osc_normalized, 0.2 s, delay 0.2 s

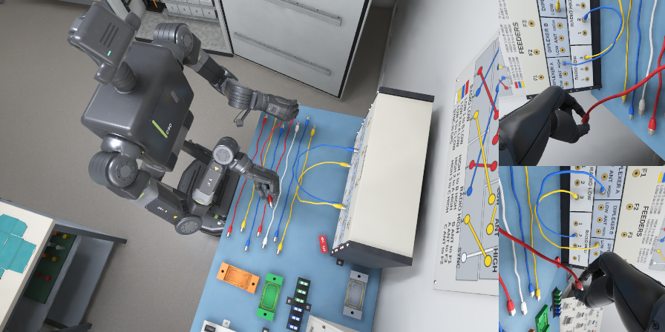R 417 -138 177, 35 -69 -63, 91 42 3, 2, tips 13 35 125, 16 59 126, 7 45 64, -10 43 57, -22 42 52. L 406 210 173, 39 67 -64, -88 47 -4, 2, tips 13 -35 124, 16 -59 125, 7 -45 64, -10 -43 57, -22 -42 52. Base. Camera 529 -346 1150, -21 29 -93, 95 29 -12

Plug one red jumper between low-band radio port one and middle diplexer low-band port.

[0.113, 0.138, 0.034, -0.006, 0.003, 0.227, 1.00, 0.005, 0.016, -0.006, 0.003, -0.008, -0.004, 0.000, 0.000, 0.000, 0.000, 0.000, 0.000, 0.000, 0.000, 0.000, 0.078, -0.038, 0.017, 0.001, 0.011, -0.221, 1.00, 0.003, -0.009, 0.000, 0.000, 0.007, -0.003, 0.001, 0.001, -0.006, 0.000, 0.000, 0.000, 0.000, 0.000, 0.000, 0.000, 0.000, 0.000]
